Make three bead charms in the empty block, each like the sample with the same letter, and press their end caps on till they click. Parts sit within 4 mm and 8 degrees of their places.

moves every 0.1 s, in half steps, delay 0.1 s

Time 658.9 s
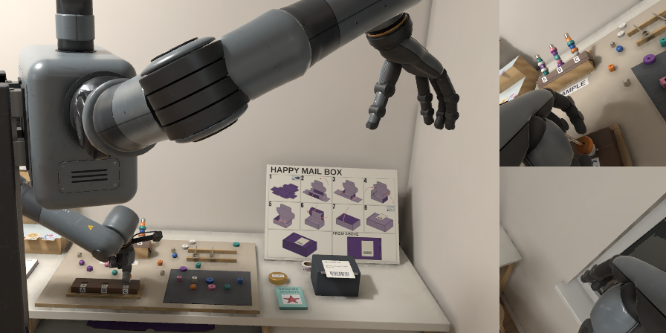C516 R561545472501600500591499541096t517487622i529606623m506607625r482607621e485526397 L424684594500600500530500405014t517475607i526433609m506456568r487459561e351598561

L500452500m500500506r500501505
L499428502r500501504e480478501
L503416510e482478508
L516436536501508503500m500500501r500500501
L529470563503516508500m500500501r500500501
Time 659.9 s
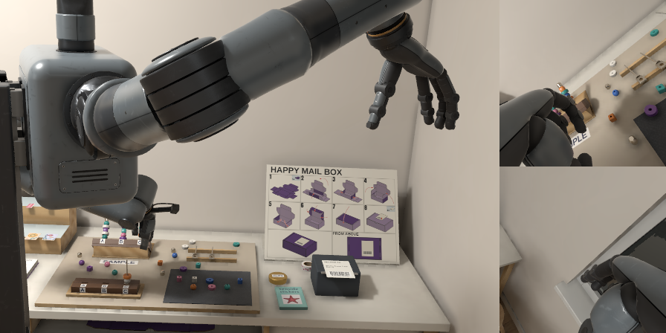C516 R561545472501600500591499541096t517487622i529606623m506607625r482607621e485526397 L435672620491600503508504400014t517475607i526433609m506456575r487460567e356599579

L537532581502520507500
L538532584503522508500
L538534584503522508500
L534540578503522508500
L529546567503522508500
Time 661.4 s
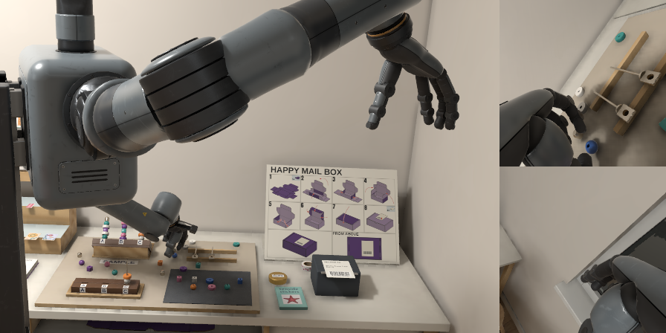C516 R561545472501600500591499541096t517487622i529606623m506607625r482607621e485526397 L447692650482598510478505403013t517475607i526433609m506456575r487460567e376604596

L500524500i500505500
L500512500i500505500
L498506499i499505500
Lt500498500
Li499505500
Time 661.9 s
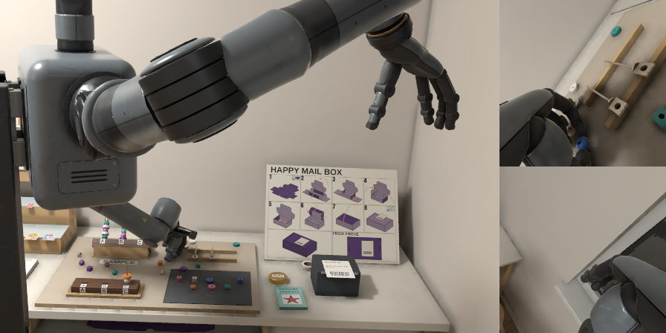C516 R561545472501600500591499541096t517487622i529606623m506607625r482607621e485526397 L447695650482598510478506403005t517470607i525441609m506456575r487460567e377605595

Lt500502500i500500501
L498504499t501499500i500501499m500500499r500500499
L496498499t501497499i500503498m500500497r500500497
L495474491t501495499i499504498
L491448484500498500500m500500497r500500497
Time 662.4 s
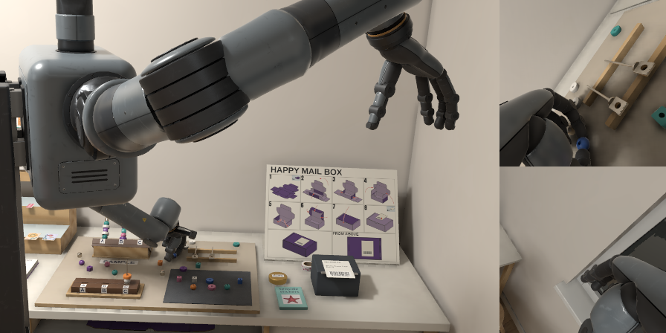C516 R561545472501600500591499541096t517487622i529606623m506607625r482607621e485526397 L447693649482598510478505403003t517469607i525443608m506456572r487460564e375604595

L482438459500490500500t501495499i500505499m500500497r500500497e460482493
L470438434500482500500i500505498m500500497r500500497e457486479
L461448418500476500500t501494498m500500497r500500497e459496462
L458462410499474502500t501493498i500506497m500500497r500500497e465502452
L459468409499474502500m500500497e468504449
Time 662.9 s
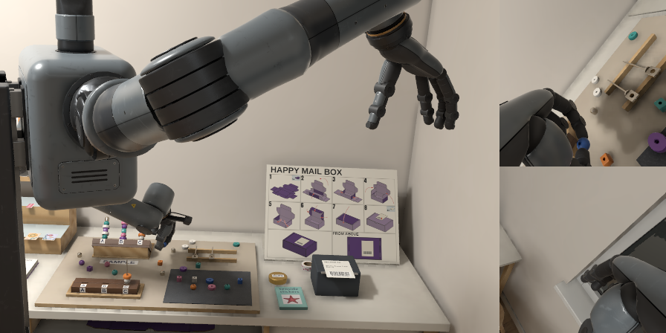C516 R561545472501600500591499541096t517487622i529606623m506607625r482607621e485526397 L439678632481598507494506400002t517469607i525443608m506456568r487460560e364601588

L459470409499474502500m500500497r500499498e470502445
L457470406499474502500e471502443
L457470406500474500500m500499498r500499498e473500442
L457472408500474500500e476498441
L458472410499474502500e478496442
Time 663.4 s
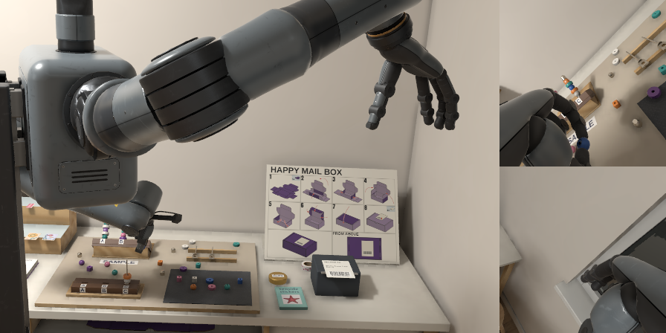C516 R561545472501600500591499541096t517487622i529606623m506607625r482607621e485526397 L428670606480598502518506402002t517468607i525443609m506455564r487459557e356601572

L467476427499478502500m500500499r500498499
L477484448499486502500
L489492474499492502500
Lt502495498i500505498
L500500500t502497499i500504499r500500501
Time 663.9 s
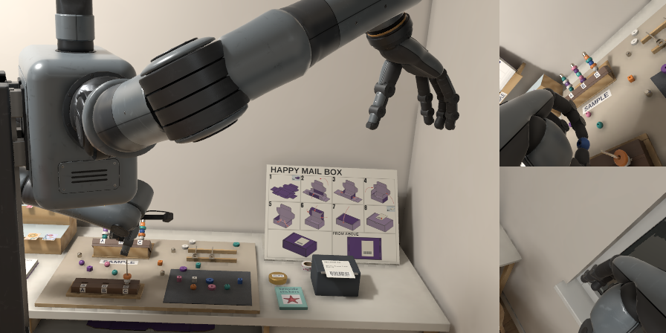C516 R561545472501600500591499541096t517487622i529606623m506607625r482607621e485526397 L423665594479598500530506405003t517468607i525443609m506455563r486457556e353600564

Lt501498499i500503499m500500502r500501502
L500504500m500500503r500501503
L501518498
L503530499m500500502r500501502
L503530499
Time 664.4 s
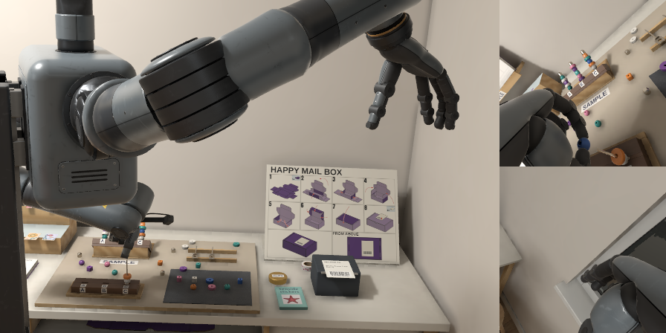C516 R561545472501600500591499541096t517487622i529606623m506607625r482607621e485526397 L423669594479598500530506405003t517469607i525443609m506455566r487458559e354601564

L502524501
L502520501
L500520500499500497500
L500516500499500491500
L498512499500500485500e481482503
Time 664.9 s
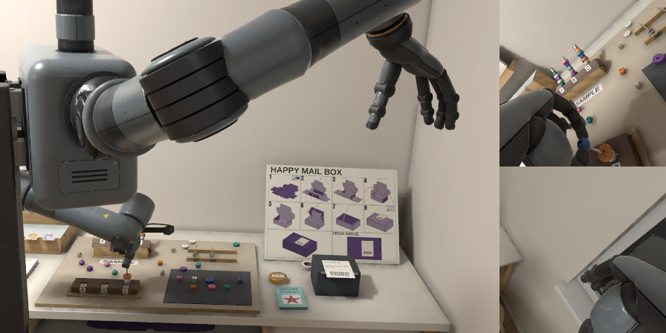C516 R561545472501600500591499541096t517487622i529606623m506607625r482607621e485526397 L423675594481598499530505405003t517469607i525443609m506455567r487459560e355601563

L498510499501500475500e471472504
L498516499501500470500
L497528501500500478500t500499500i500501500
L499536502t500501500i500499500
L500524500501500498500t500502500i500498500
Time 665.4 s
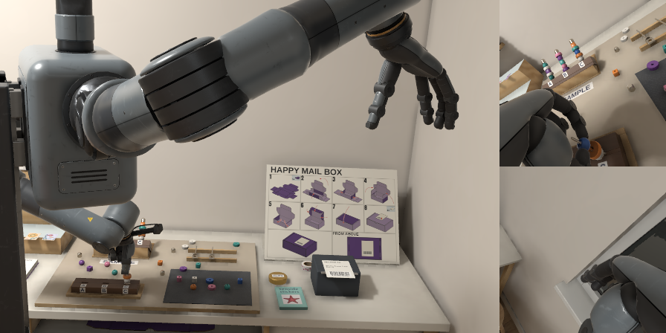C516 R561545472501600500591499541096t517487622i529606623m506607625r482607621e485526397 L423681594500600500530500405004t517470608i525442610m506455567r487458560e350597564

Lt500502500i500498500
L500502500t500503500i500497500
Lt500504500i500494500m500500501r500500501
Lt500502500m500501504r500501504
L500494500t501500500m500500505r500501505
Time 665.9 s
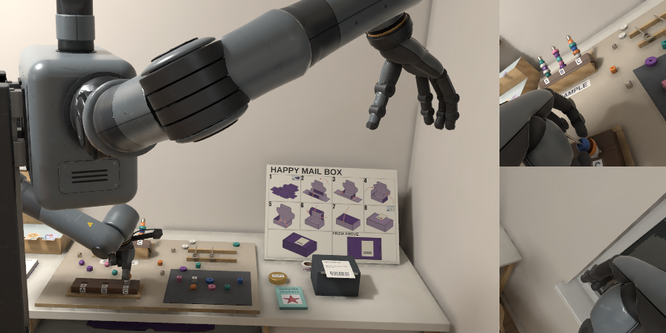C516 R561545472501600500591499541096t517487622i529606623m506607625r482607621e485526397 L423682594500600500530500405011t517474607i525436610m506456568r487459561e350597563

L500472500i500499499m500500505r500501505
L500444500t500502500i500497499m500500504e484480502
L504420506t500505500i501495500r500500502e482478508
L512414518500502500500t500504500
L535448542500510500500i500497500m500500501
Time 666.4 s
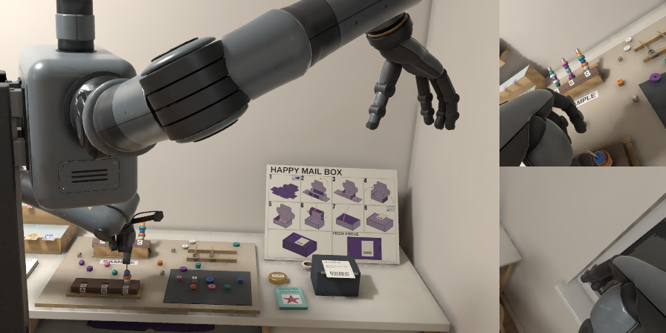C516 R561545472501600500591499541096t517487622i529606623m506607625r482607621e485526397 L425667596500600500530500404017t517477607i526431609m506456574r487460566e347593564

L558490566500516500500
L568514578500518500500e548536558
L569522581500518500500e551532561
L569524581500518500500e555528558
L568522578503516499500e554522554
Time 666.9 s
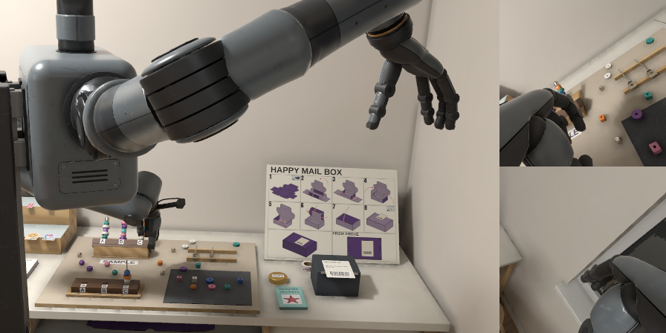C516 R561545472501600500591499541096t517487622i529606623m506607625r482607621e485526397 L442669616500600499514499401018t517477607i526430609m506456575r487460567e359601578

L566520578503516499500e555518552
L566522578500518500500e558516551
L568524578500518500500e558512549
L567522580501516498500e561508548
L568522578501516498500e562506544
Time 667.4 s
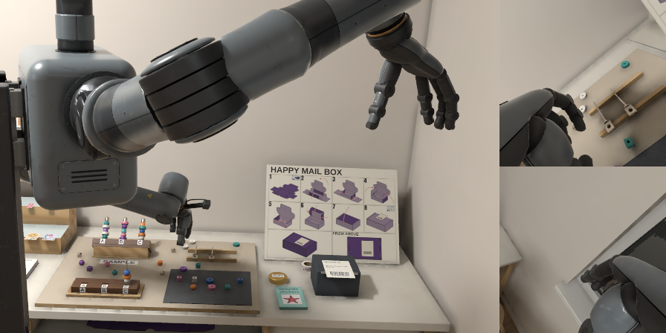C516 R561545472501600500591499541096t517487622i529606623m506607625r482607621e485526397 L461676638500600500498500400018t517477607i526430609m506456575r487460567e375605592

L566522578501516498500e566504541
L566522578501518498500e569500538
L568524578500518500500e574498536
L568524578502516501500e579496533
L568524578503516499500
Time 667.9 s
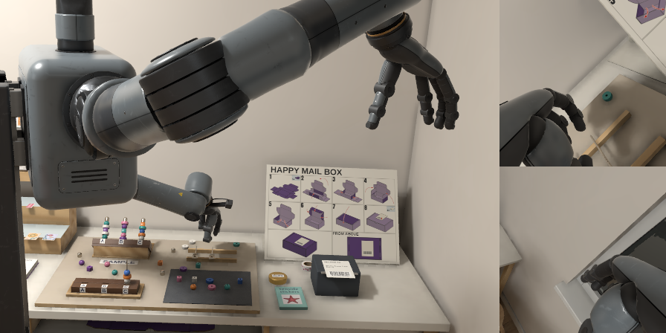C516 R561545472501600500591499541096t517487622i529606623m506607625r482607621e485526397 L479682660499600500482500402018t517477607i526430609m506456575r487460567e396605603

L566526578501518498500
L562526572501518498500
L546528552501514498500
L528530533500510500500
L514520514502506501500
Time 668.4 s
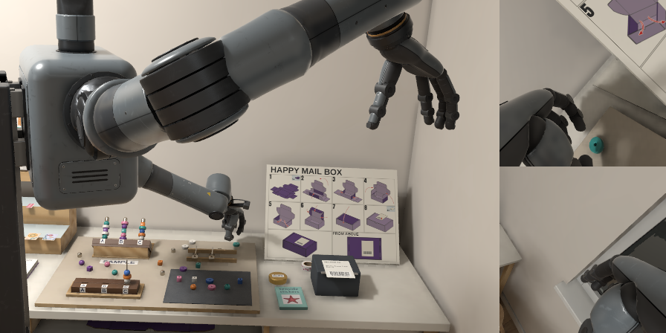C516 R561545472501600500591499541096t517487622i529606623m506607625r482607621e485526397 L493690676500600499469499405018t517477607i526430609m506456575r487460567e419603606

hold
hold
hold
hold
L500502500
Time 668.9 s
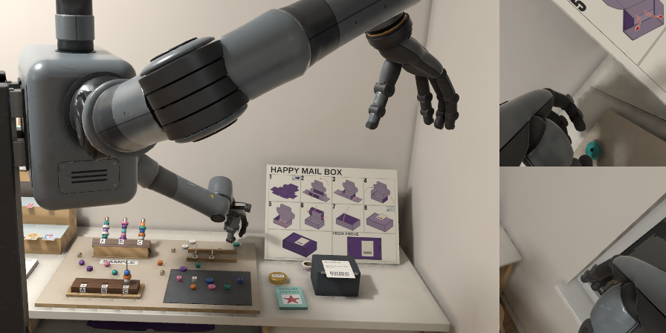C516 R561545472501600500591499541096t517487622i529606623m506607625r482607621e485526397 L494690677500600500468500405018t517477607i526430609m506456575r487460567e421603606

L500508500
L499522497
L497528497
L499528497
L500520500
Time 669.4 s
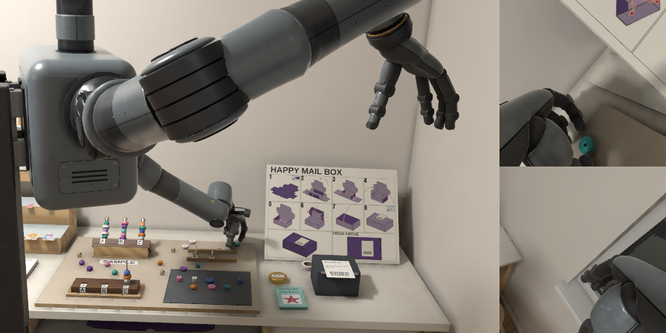C516 R561545472501600500591499541096t517487622i529606623m506607625r482607621e485526397 L493695676500600500468500405018t517477607i526430609m506456575r487460567e424603604

hold
hold
Lt500501501
hold
L498506499t500496501i500504501
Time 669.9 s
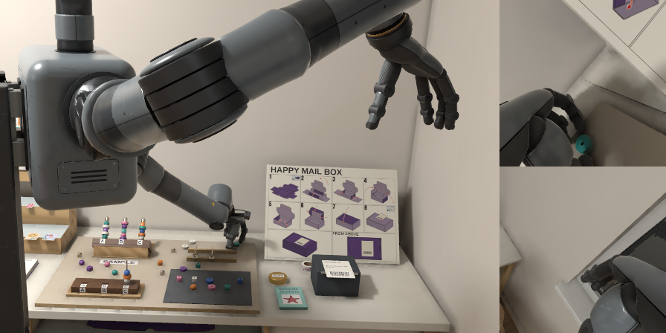C516 R561545472501600500591499541096t517487622i529606623m506607625r482607621e485526397 L494696677500600500468500405017t517477607i526430608m506456575r487460567e426603603

L498504499
L498502499i499505500
Lt500497500i499505500
Li499505500
Lt500498500i499505500
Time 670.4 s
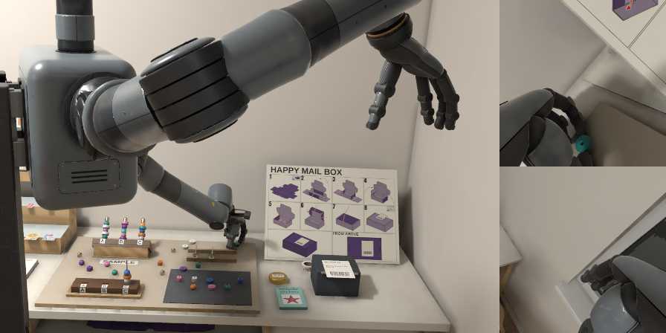C516 R561545472501600500591499541096t517487622i529606623m506607625r482607621e485526397 L494696676500600500468500405009t517473607i525437609m506456575r487460567e426603604

Lt500498500i499505500
Lt500501500i500501500
Lt500499499i500501499m500500499
L495488496t501497499i500503498m500500497r500500497
L491464490t501495498i500505497
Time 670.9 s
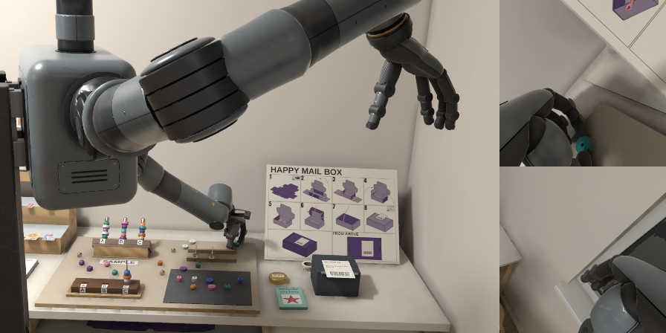C516 R561545472501600500591499541096t517487622i529606623m506607625r482607621e485526397 L493695676500600500468500405008t517472607i525440609m506456574r487460566e424603604

L477446476500496500500m500500497r500500497
L457442451498490499500t501494499i500506498m500500497r500500497e395502510
L440450434498484499500m500500497r500500497e391502498
L433466424500482500500m500500497r500500497e401506483
L432478422500482500500i499507497m500500497r500500497e411508474
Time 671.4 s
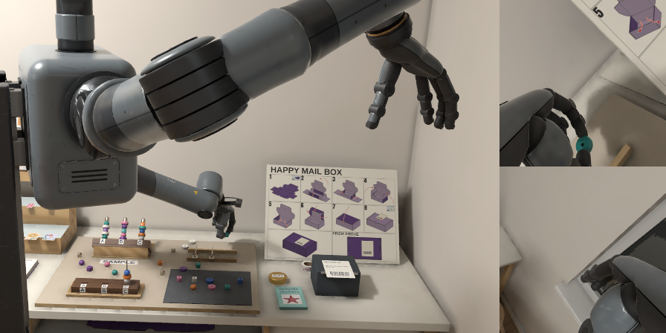C516 R561545472501600500591499541096t517487622i529606623m506607625r482607621e485526397 L481682663500600500478500402006t517471608i525440609m506456569r487460561e398605604

L432482422499482502500e420504469
L432482422499482502500t501494498m500500497r500499497e426502464
L430484421498482499500e429500461
L428484420498482499500e431498458
L431482419499482502500m500499498r500499499e436496455
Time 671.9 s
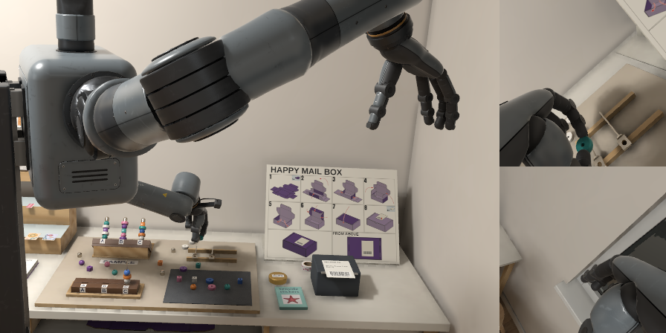C516 R561545472501600500591499541096t517487622i529606623m506607625r482607621e485526397 L463676641501600500495500400006t517471608i525440610m506456565r487459557e377605594

L433484420499482502500e441494453
L431484419497482501500e440490451
L430484421497482501500e442488449
L430484421499482502500e446484446
L430484421500482500500e447480445
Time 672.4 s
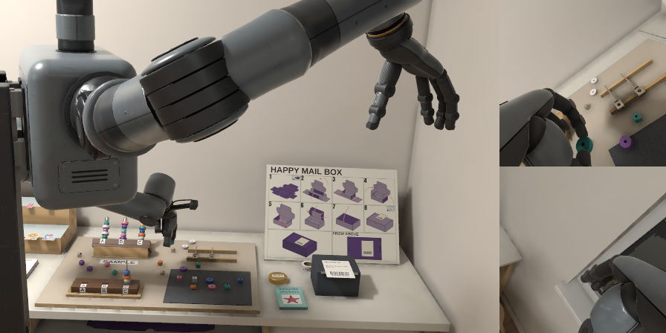C516 R561545472501600500591499541096t517487622i529606623m506607625r482607621e485526397 L444671620500600500511500401007t517471608i525440610m506455564r487458557e360602581

L430484421500482500500e448476445
L432484422499482502500e450472446
L434482422499484502500e453466445
L441486432497486501500e459466452
L454490448500488500500e470472462
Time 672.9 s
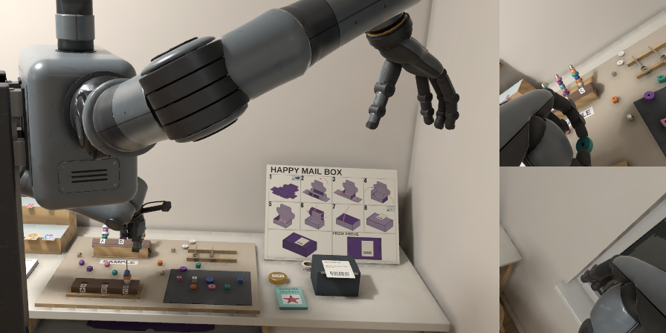C516 R561545472501600500591499541096t517487622i529606623m506607625r482607621e485526397 L426666599500600500527500404007t517471608i525440610m506455564r487458557e347593566

L471494469500492500500
L488498487
hold
hold
hold
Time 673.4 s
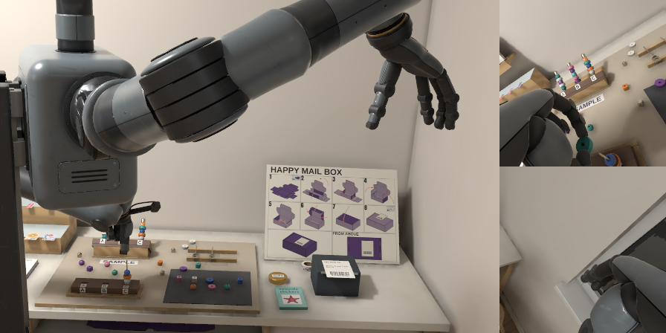C516 R561545472501600500591499541096t517487622i529606623m506607625r482607621e485526397 L423665595500600500530500405007t517471608i525440610m506455564r487458557e345591563

L503516499
L505530498
L507530498
L504524500
L500522500
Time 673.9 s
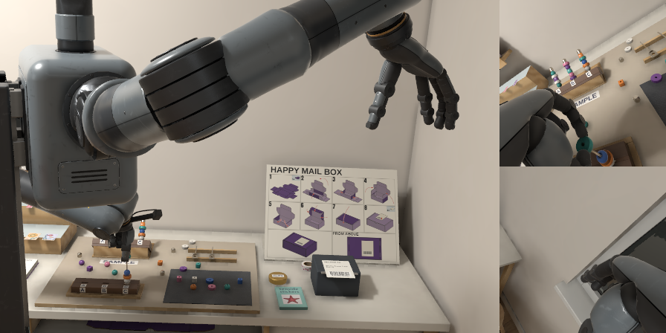C516 R561545472501600500591499541096t517487622i529606623m506607625r482607621e485526397 L424671594500600500530500405007t517471608i525440610m506455564r487458557e347594563

L500524500t500496498i499505497
L500530500t500499499i500502499e510510506
L500534500t500501500i500499500e510510508
L500522500
Lt500502500i500498500
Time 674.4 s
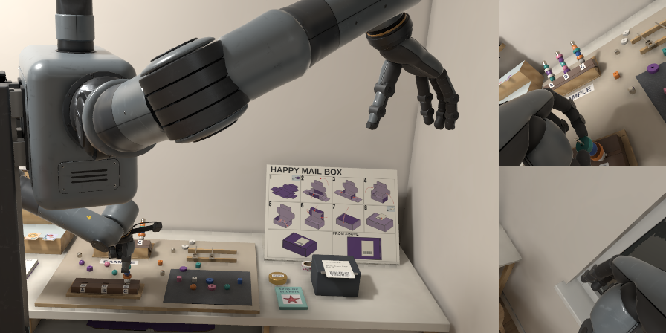C516 R561545472501600500591499541096t517487622i529606623m506607625r482607621e485526397 L424678594500600500530500405008t517472608i525439610m506455564r487458557e349596564

L500500500t500503500i500498500
L500500500t501506501i501493499m500500502r500501502
Lt501504500m500501505r500501505
Lt500501500m500502507r500502506
L499496502i500499500m500501507r500501506
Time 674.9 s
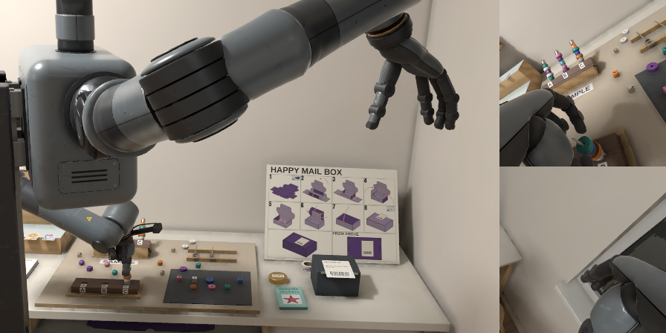C516 R561545472501600500591499541096t517487622i529606623m506607625r482607621e485526397 L424679594500600500530500405016t517477608i526432609m506456568r487459561e349596564

L500472500t500498500m500500506r500501505
L501446503
L506434517500502500500r500500502
L511436532500508500500m500500501e490484524
L514458536500520500500e489478539
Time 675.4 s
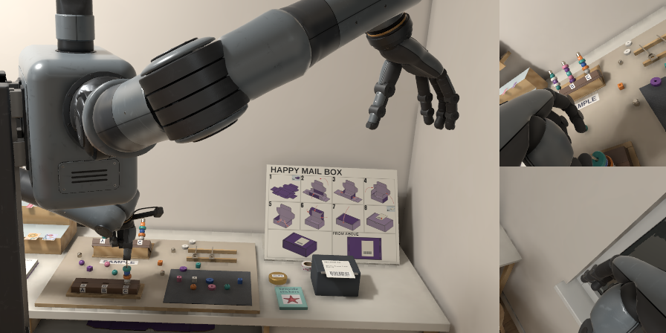C516 R561545472501600500591499541096t517487622i529606623m506607625r482607621e485526397 L425665598500600500527500404014t517475608i526432609m506456574r487460566e346592565

L515482534500532500500e489472545
L514494536502536501500e490468548
L513498537500536500500
L516502541500536500500
L519504544500536500500
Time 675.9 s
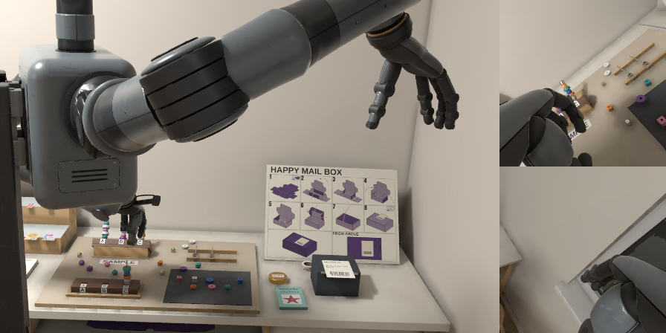C516 R561545472501600500591499541096t517487622i529606623m506607625r482607621e485526397 L429663608500600500495500400014t517475608i526432609m506456574r487460566e344584578

L520506547501536498500
L520506549501536498500e505466553
L518506548500536500500e507464554
L518508548500536500500e511466549
L518510546501536498500e513470544
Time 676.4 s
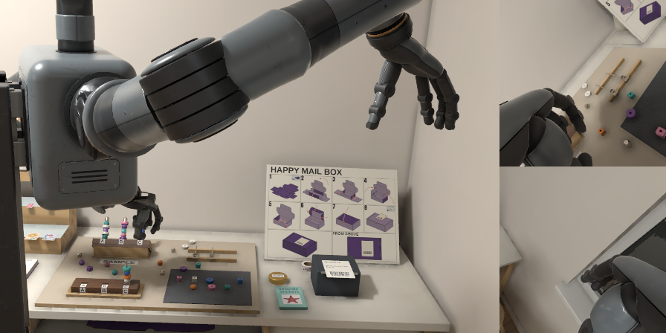C516 R561545472501600500591499541096t517487622i529606623m506607625r482607621e485526397 L434665621500600499462499408014t517475608i526432609m506456575r487460566e345575592

L517512543501536498500
L515516538500536500500
L514518536500536500500
L512524530501536498500
L509528525501536498500
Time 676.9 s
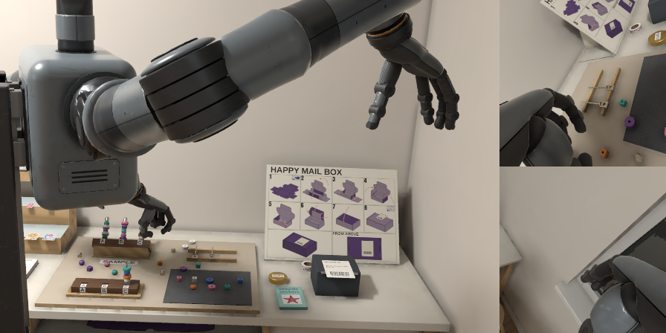C516 R561545472501600500591499541096t517487622i529606623m506607625r482607621e485526397 L438670632500600500432500426014t517475608i526432609m506456575r487460566e350570602

L508532523502536501500
L507534520502534501500
L505538515500534500500
L505542510498536499500
L502546505500536500500
